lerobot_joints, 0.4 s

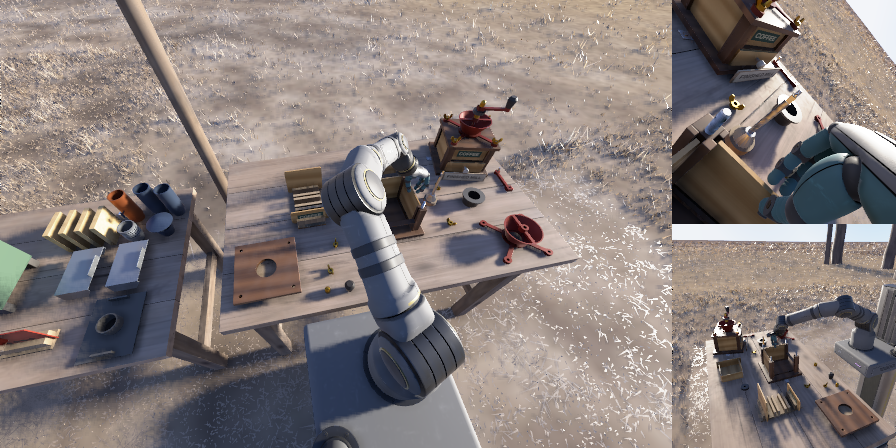R joints -21 58 -54 82 9 48 73, 533 -220 913, -1 -1 -100, -3 -100 1, 12, tips 12 27 105, 18 51 105, 2 52 106. Torso joints 563. Base. Head -11 54. Camera 12 144 1526, 57 -12 -81, -20 -98 0
{"j1.pos": -21.2, "j2.pos": 57.8, "j3.pos": -54.3, "j4.pos": 81.6, "j5.pos": 8.9, "j6.pos": 47.9, "j7.pos": 73.5, "grip.pos": 15, "thumb_x.pos": 11.9, "thumb_y.pos": 27.2, "thumb_z.pos": 105.2, "index_x.pos": 18.1, "index_y.pos": 51.0, "index_z.pos": 105.3, "middle_x.pos": 2.2, "middle_y.pos": 52.0, "middle_z.pos": 105.6, "t1.pos": 563.4, "forward.pos": 0.0, "left.pos": 0.0, "turn_left.pos": 0.0, "pan.pos": -11.5, "tilt.pos": 54.3}

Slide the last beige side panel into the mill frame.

{"j1.pos": -28.3, "j2.pos": 50.6, "j3.pos": -53.6, "j4.pos": 84.3, "j5.pos": 4.8, "j6.pos": 43.8, "j7.pos": 65.5, "grip.pos": 28, "thumb_x.pos": 12.8, "thumb_y.pos": 20.8, "thumb_z.pos": 105.2, "index_x.pos": 18.1, "index_y.pos": 56.5, "index_z.pos": 105.4, "middle_x.pos": 3.2, "middle_y.pos": 56.7, "middle_z.pos": 105.7, "t1.pos": 563.4, "forward.pos": 0.2, "left.pos": 0.0, "turn_left.pos": 0.0, "pan.pos": -11.5, "tilt.pos": 54.2}
